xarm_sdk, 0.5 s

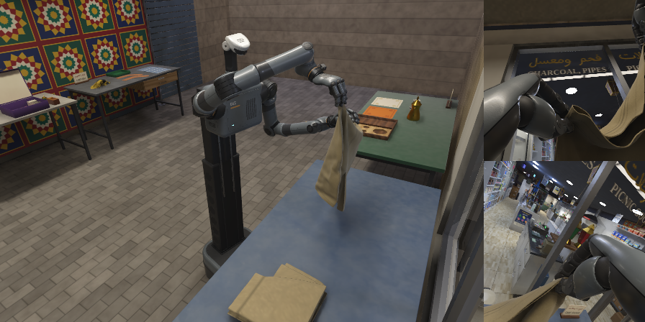R 621 90 655, 47 8 -88, 88 -17 45, 0, tips 16 40 124, 24 54 125, 6 51 127, -13 48 120. L 555 315 482, 94 -31 -11, -21 -29 -93, 0, tips 15 -39 124, 24 -53 126, 6 -52 125, -13 -48 121. Base. Camera 1268 -963 1071, -67 55 -49, 65 76 -5
right.set_servo_cartesian([620.7, 90.0, 655.3, 153.0, -8.7, 83.3])
right.set_gripper_position(0)
right.move_thumb(15.8, 40.2, 124.3)
right.move_index(24.0, 53.6, 125.5)
right.move_middle(5.6, 51.2, 126.8)
right.move_ring(-12.6, 47.7, 120.5)
left.set_servo_cartesian([555.1, 315.0, 481.8, -96.8, -19.8, -105.7])
left.set_gripper_position(0)
left.move_thumb(15.4, -39.1, 124.4)
left.move_index(24.0, -53.2, 125.7)
left.move_middle(5.6, -52.4, 125.5)
left.move_ring(-12.6, -47.6, 121.2)
base.move(0.0, 0.0, 0.0)

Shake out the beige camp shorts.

right.set_servo_cartesian([617.0, 98.2, 638.3, 153.5, -9.0, 91.0])
right.move_thumb(22.7, 78.6, 103.9)
right.move_index(22.0, 31.4, 114.3)
right.move_middle(5.6, 36.2, 118.6)
right.move_ring(-12.2, 48.4, 120.4)
left.set_servo_cartesian([545.4, 348.3, 508.2, -111.1, -28.3, -98.9])
left.move_thumb(22.7, -77.8, 103.5)
left.move_index(22.0, -29.2, 114.5)
left.move_middle(5.6, -39.9, 119.1)
left.move_ring(-13.1, -47.6, 121.2)
